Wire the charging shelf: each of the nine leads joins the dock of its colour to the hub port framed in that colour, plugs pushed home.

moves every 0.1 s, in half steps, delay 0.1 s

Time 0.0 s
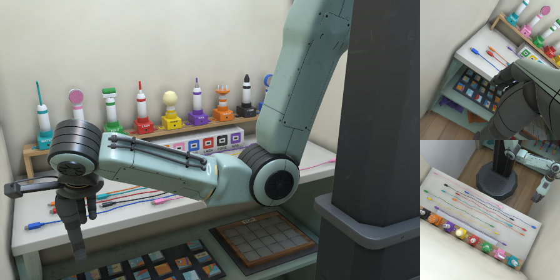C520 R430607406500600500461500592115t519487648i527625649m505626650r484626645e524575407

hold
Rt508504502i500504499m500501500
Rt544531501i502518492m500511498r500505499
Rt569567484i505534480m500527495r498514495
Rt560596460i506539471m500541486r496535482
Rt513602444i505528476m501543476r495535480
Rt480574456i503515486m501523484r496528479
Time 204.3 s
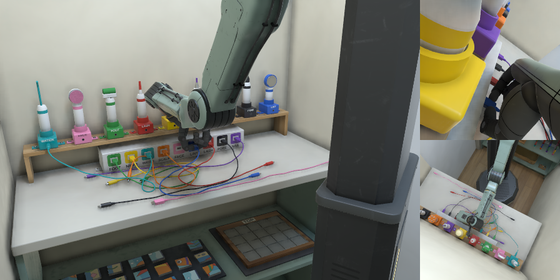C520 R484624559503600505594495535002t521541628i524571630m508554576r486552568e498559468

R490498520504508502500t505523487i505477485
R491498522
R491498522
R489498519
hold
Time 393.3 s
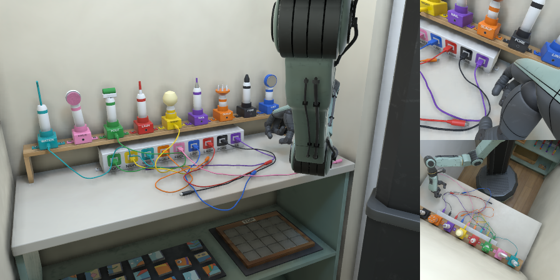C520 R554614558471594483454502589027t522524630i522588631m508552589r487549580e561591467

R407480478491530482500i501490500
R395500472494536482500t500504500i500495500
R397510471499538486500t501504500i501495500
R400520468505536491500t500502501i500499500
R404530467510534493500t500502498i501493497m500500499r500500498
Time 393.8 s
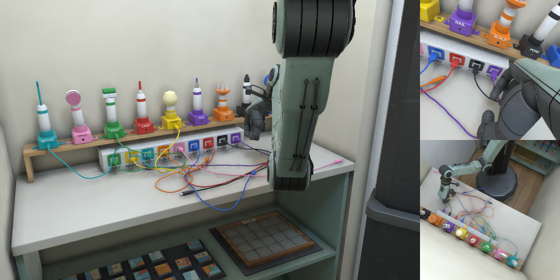C520 R529612551480597487485510598011t522534629i523577631m508552589r487549580e546598458

R413544466511528494500t500498500i500499500m499500500r500500499
R423554468513522497500t500501500
R451562479510512500500t500503500i500498500
R479564489504504499500t501512496i502489495m500500497r500500498
R495554496t500501500i500501500m501500500r500500501
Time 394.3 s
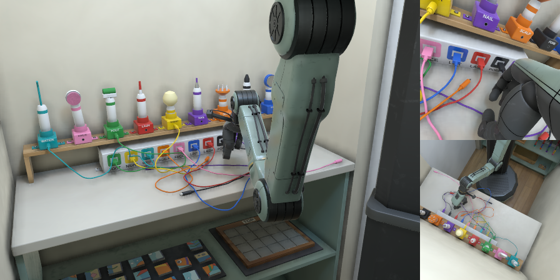C520 R510624544483598500506501600009t522536629i524574630m507552589r487549579e536606438

R500540500501500502500t500499501
R500524500m500500502
R500512500i500499501
Rt500503500i500496500
Rt500505500i500495500
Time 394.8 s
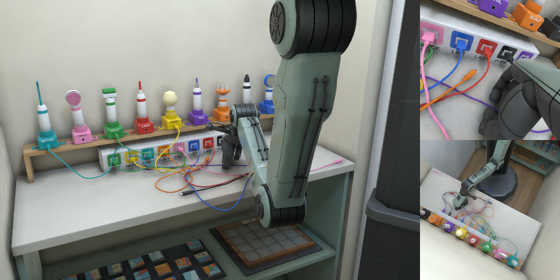C520 R509633544482598501506500600006t523538628i524574630m508552589r487549580e537607434

Ri501495500
Rt500503501i501496501
Rt500502501i501496501
Rt500502500i500495500
Rt500503500i500495500
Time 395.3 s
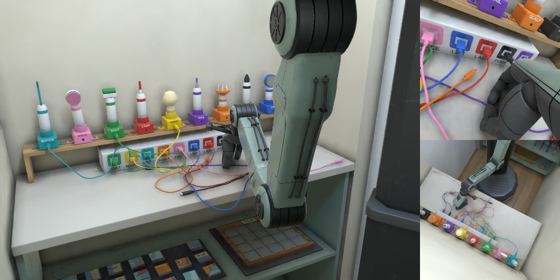C520 R509633544482598501506500600000t523544629i525567631m508552589r487549580e537607433

Rt500504500
hold
Rt500504500i501496499
Rt500504500
hold
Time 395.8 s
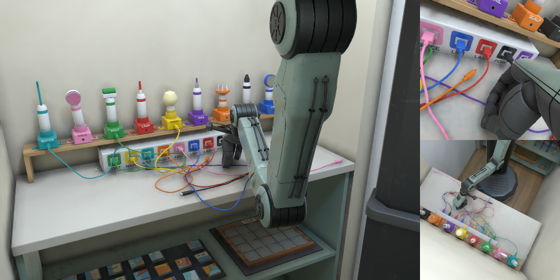C520 R509633544482598501506500600000t523547629i525563631m508552589r487549580e537607433

Rt501508495i502491494m500500499r500500498
Rt502517489i503482488m500500496r500500496
Rt503524483i504476481
R499502498m500500496r500500496
R499494498m500500496r500500497
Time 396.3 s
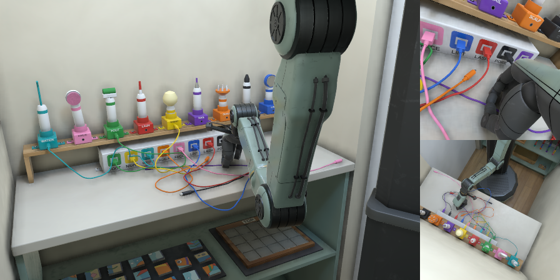C520 R509633544482598501506500600000t523548628i526563631m508552586r487549576e537607433

R502484499t504524484m500500496r500500497
R507476502m500500496r500501497
R511472501t503521486i505479484m500500496r500501497
R514472499t502517490i503482488m500500496r500501497
R518474501t502513493i503486491m500500497r500501497
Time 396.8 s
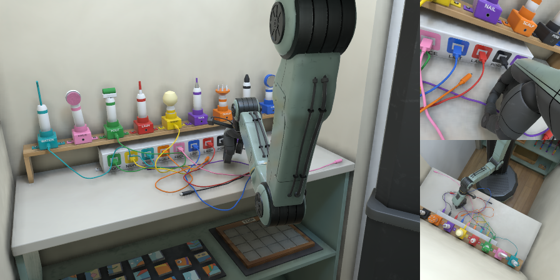C520 R511629544482598501506500600000t523548629i525563631m508552580r487549571e537607435

R527482502t501512493i502488492m500501497r500501497
R535490503i502487491
R541492504m500502498r500501498
R541490504
R541492501
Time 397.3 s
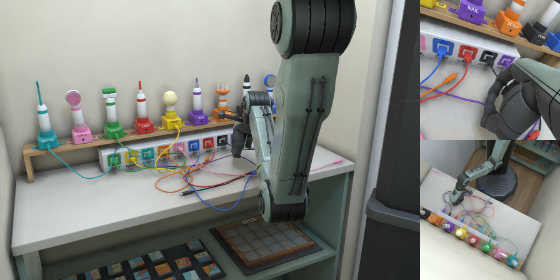C520 R520624545482598501506500600000t524548629i527562632m508554575r487551567e538607437

R541492501
R541492504m500500501
R541492504
R542492503
R540492502r500500501
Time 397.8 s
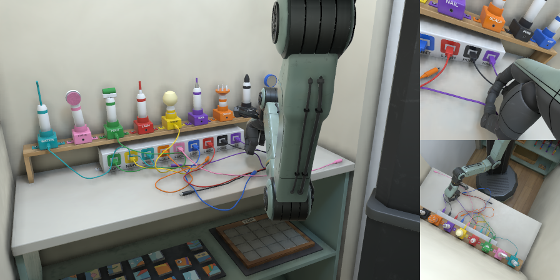C520 R530622545482598501506500600000t524548629i527562632m508555576r487551567e541606438

R541496504
R541502504
R541502504
R542502503
R542502503
